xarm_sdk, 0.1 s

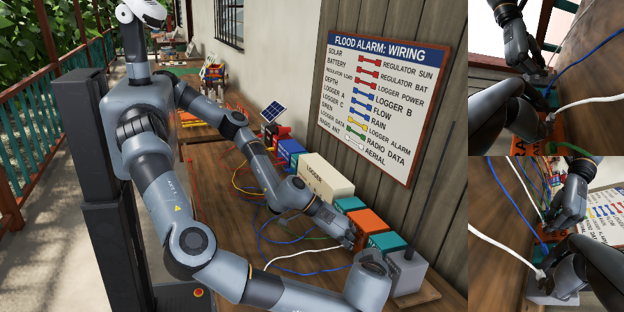R 629 -408 881, 65 7 -76, 10 98 19, 1, tips 15 34 123, 25 58 125, 6 45 63, -14 43 56. L 610 -272 879, 65 10 -76, -35 92 -18, 0, tips 15 -36 122, 25 -60 125, 6 -45 63, -14 -43 57. Base. Camera 211 -891 1499, 10 89 -45, 99 -12 -1
right.set_servo_cartesian([628.8, -407.7, 880.8, 166.2, 38.9, 165.1])
right.set_gripper_position(7)
right.move_thumb(14.8, 34.4, 122.6)
right.move_index(24.5, 58.2, 124.7)
right.move_middle(5.6, 45.1, 63.1)
right.move_ring(-13.5, 42.7, 56.3)
left.set_servo_cartesian([609.6, -272.2, 879.4, -166.3, 39.0, -150.2])
left.set_gripper_position(1)
left.move_thumb(15.0, -35.8, 122.4)
left.move_index(24.6, -59.5, 124.6)
left.move_middle(5.6, -45.2, 63.5)
left.move_ring(-13.6, -42.8, 56.5)
base.move(0.0, 0.0, 0.0)

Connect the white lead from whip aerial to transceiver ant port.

right.set_servo_cartesian([646.2, -404.4, 878.7, 166.2, 39.1, 165.0])
right.set_gripper_position(0)
right.move_thumb(20.5, 60.5, 111.9)
right.move_index(22.5, 32.9, 112.2)
right.move_middle(5.6, 45.1, 62.9)
right.move_ring(-13.4, 42.8, 57.1)
left.set_servo_cartesian([632.7, -262.7, 874.3, -166.7, 39.1, -149.7])
left.set_gripper_position(0)
left.move_thumb(21.0, -61.1, 111.6)
left.move_index(22.7, -34.0, 111.9)
left.move_middle(5.6, -45.2, 63.4)
left.move_ring(-13.5, -43.1, 57.1)
